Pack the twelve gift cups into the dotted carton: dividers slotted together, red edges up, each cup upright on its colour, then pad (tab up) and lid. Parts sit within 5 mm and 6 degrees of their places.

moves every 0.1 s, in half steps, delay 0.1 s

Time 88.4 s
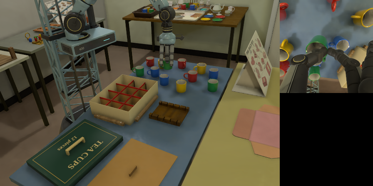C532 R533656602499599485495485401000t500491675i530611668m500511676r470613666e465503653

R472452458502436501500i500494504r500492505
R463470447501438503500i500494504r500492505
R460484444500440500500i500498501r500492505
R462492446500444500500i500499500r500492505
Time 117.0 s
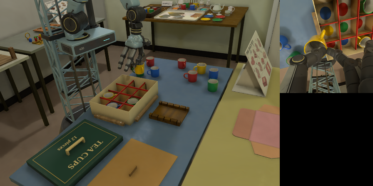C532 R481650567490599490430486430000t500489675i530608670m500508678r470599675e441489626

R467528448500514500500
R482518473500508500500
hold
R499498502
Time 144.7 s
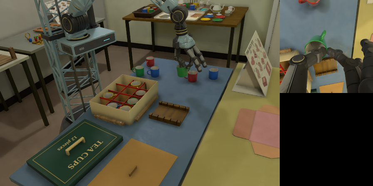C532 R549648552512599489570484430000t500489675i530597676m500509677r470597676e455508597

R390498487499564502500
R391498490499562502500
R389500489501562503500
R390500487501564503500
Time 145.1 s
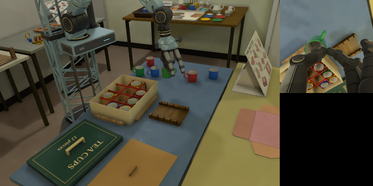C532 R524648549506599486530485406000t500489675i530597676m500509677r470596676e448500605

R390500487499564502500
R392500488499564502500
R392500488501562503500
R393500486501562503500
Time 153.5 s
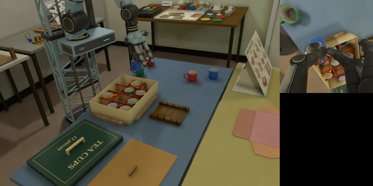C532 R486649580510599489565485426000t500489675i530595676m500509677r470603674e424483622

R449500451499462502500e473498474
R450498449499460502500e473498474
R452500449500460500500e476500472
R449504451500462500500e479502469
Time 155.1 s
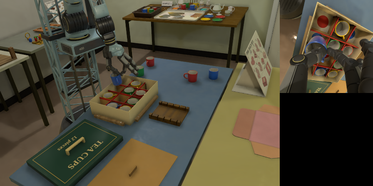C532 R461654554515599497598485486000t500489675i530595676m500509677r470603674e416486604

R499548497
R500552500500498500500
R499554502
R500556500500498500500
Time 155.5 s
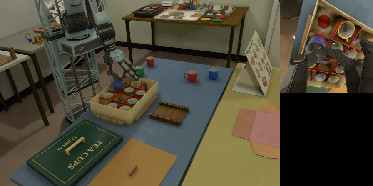C532 R461664554515599498598485488000t500490675i530595676m500509677r470603674e420492593

R498546499500498500500
R500532500t500517492m500475487r500504498
R499518502t500506497m500491496r500501499
R500510500t500499500m500500501r500499500
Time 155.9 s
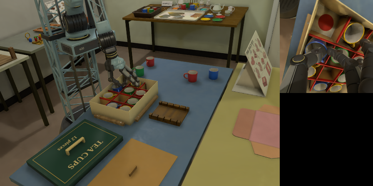C532 R461674554515599498598485488000t500489675i530595676m500509677r470604673e422497586

Rm500501500r500499501
Rr500496502
Rt500500499m500501499
Rt500497499i500504498m500503499r500503498
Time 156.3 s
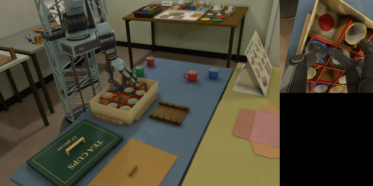C532 R461674554515599498598485488000t500487676i530595676m500511678r470601674e422497585

Rm500503500
R500496500
R500482500t500496501i500509495m500506501r500508495
R504462501t500495501i500516490m500509501r500513491
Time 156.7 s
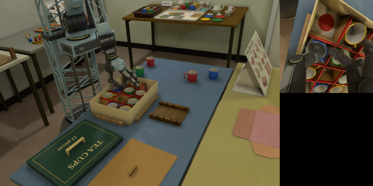C532 R461674554515599498598485488005t500484675i530599674m500512677r470605672e422496587

R519440507500498500500i500516490m500506501r500514490
R543430511i500515490m500502500r500511491
R574448519500498500500t500498500i500511491r500508493
R595474525502496501500i500507494
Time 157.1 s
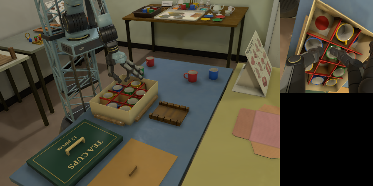C532 R467661556515599498598484489016t500480676i530619662m500519678r470619662e423490600

R605492526502496501500i500503497e562510530
R609498527500496500500i500503497
R608500529r500505496
R607500527498496499500
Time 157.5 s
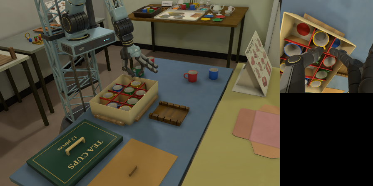C532 R490659562515599499599485492016t500479676i530619662m500519678r470620661e436493606

R607498527i500503497r500504496
R608498529501496498500i500506494
R606500529501496498500i500507494
R605500526500496500500
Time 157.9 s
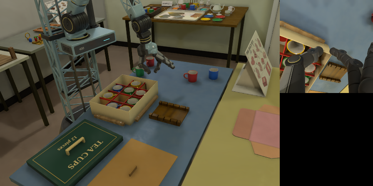C532 R513659568515599500599485495016t500479676i530618663m500519678r470624657e449498610

R607498527498496499500i500505496
R609500527499496497500i500503497
R607500527501496498500i500501499e555534524
R606498529
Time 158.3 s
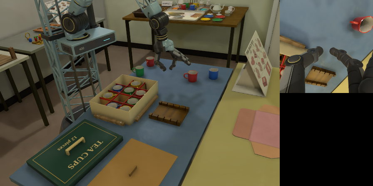C532 R536659574515599500599485498016t500479676i530624658m500519678r470624657e462505615

R608498529499496497500
R606500529499496497500
R605500526501496498500
R607500527
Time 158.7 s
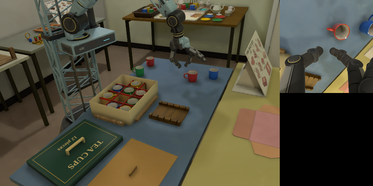C532 R560659581515599500599485500016t500479676i530625657m500519678r470625657e473515619

R607498527499496497500
R606498529498496499500
R608500529
R607502527501496498500
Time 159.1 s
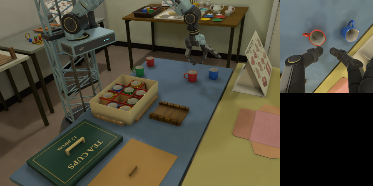C532 R583659587514599501599486503016t500479676i530625657m500519678r470625657e485528623

R605508526
R601514525499496497500
R587530524499496497500e547584512
R564540518e539576509
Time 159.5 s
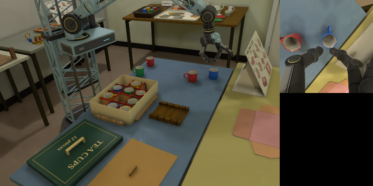C532 R605661593514599501599486506016t500479676i530625657m500519678r470625657e497546624

R533528507
hold
hold
R498498499
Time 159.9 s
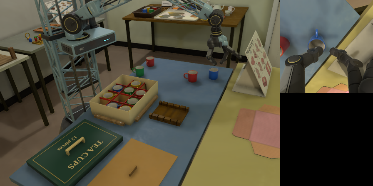C532 R612666595514599501599486506016t500479676i530625657m500519678r470625657e499552625

R501506498t500501500m500499500
R502524494
R501542490t500506498i500497502m500491497r500496503
R501548492501502498500t500502500i500500499m500498500r500501500
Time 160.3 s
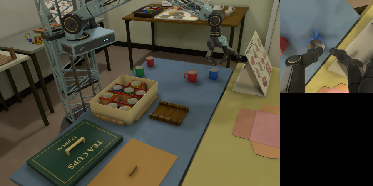C532 R612669594515599501599485506015t500480676i530625657m500518678r470624657e501555624

R501540496t500503499i500499500m500496499r500500501
R501522498t500509497i500496503m500487495r500496504
Rt500501501i500502499m500500501r500500499
R498502499t500502502m500501503r500501499
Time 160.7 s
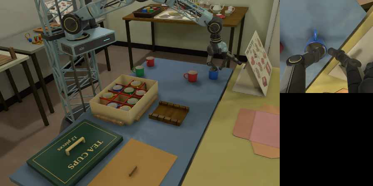C532 R612677593516599501599484505000t500486674i530621659m500509675r470621660e502558623

Rt500501500i500501499m500498500
Rt500513494i500493506m500480491r500500499
Rt500522489i500493506m500468482r500495504
Ri500492506m500470483r500492506
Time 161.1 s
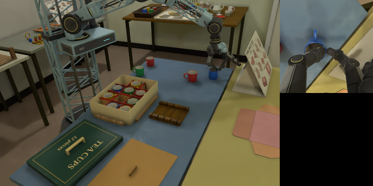C532 R612677593516599501599484505000t500487674i530621660m500508676r470619662e501558623

Ri500492506r500494505
R500496500i500492506r500496503
R500478500i500492505
R500454500i500492505r500498501
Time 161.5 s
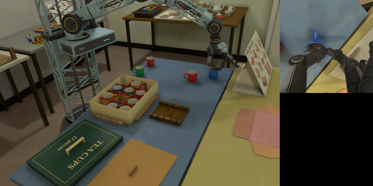C532 R612676593516599501599484505000t500488674i530611668m500508676r470610669e501557623

R498424499498504499500i500492505
R494404500500510500500i500492505
R482400496500532500500i500492504r500497502
R464412487499554502500i500495502r500495503
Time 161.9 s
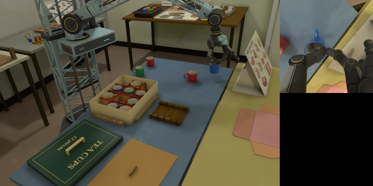C532 R612659593516599500599484499000t500488674i530601674m500508676r470608670e497546626

R437440480499564502500
R412468472502564501500i500497501r500498501e463424540
R400486465502564501500r500498501
R400494465500566500500
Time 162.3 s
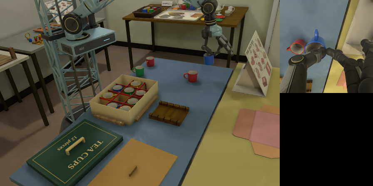C532 R597649587515599493587484454000t500488674i530596675m500508676r470603673e489529634

R402500466499566502500
R402500466501564503500r500498501
R400500465501564503500
R400502465499564502500
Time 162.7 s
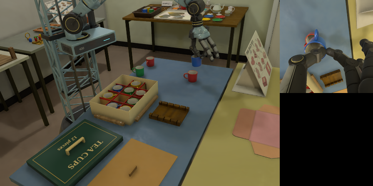C532 R575648580510599488555485418000t500488674i530595676m500508676r470602674e482520640

R402502466499564502500
R402500466501564503500r500498501
R401500463501564503500e489488526
R401500463499564502500e491492525
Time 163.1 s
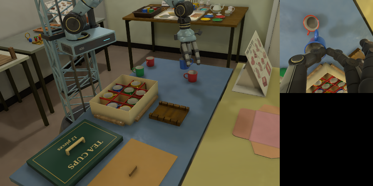C532 R553648572503599486510485402000t500488674i530595676m500508676r470600674e478515645

R404502466499564502500
R402500464501566503500
R401502463501566503500
R402502464501564503500
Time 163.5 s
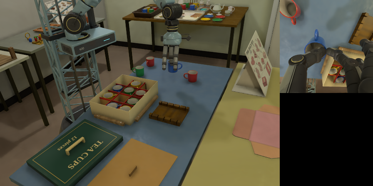C532 R532649564496599486462486408000t500488674i530595676m500508676r470599675e476513647

R401500463501564503500
R401500463499564502500
R402504464499564502500e506506494
R406510465501562503500e513512488
